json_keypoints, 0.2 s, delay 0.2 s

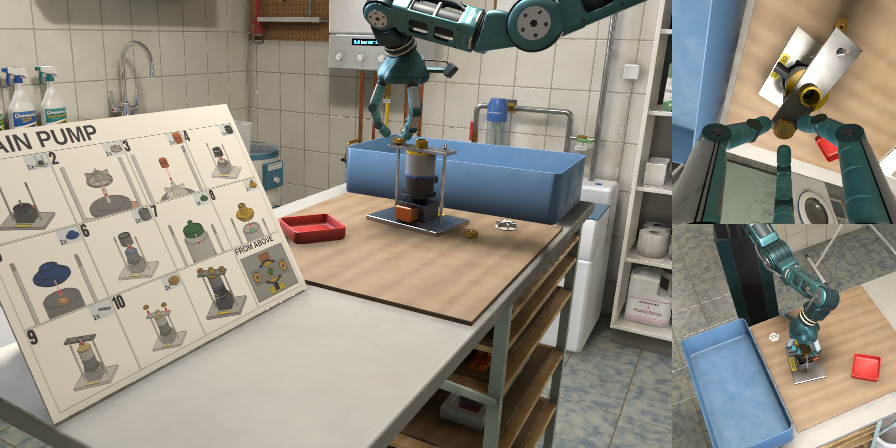R 604 168 186, 0 0 -100, -11 99 0, 36, tips 0 -26 152, 23 13 152, -23 13 152. Base. Camera -196 1160 371, 67 -68 -29, -71 -70 2
{"arm": {"points": [604.0, 167.5, 305.8, 607.3, 139.6, 185.8, 601.1, 195.4, 185.8], "thumb": [0.0, -26.0, 152.4], "index": [23.2, 13.4, 152.0], "middle": [-22.9, 13.2, 151.8]}, "base": [0.0, 0.0, 0.000]}

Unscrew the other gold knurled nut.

{"arm": {"points": [604.1, 167.6, 295.7, 606.2, 144.8, 175.7, 602.4, 190.4, 175.7], "thumb": [0.0, -18.3, 152.4], "index": [19.2, 10.8, 152.0], "middle": [-18.9, 10.6, 151.8]}, "base": [-0.1, 0.0, 0.000]}
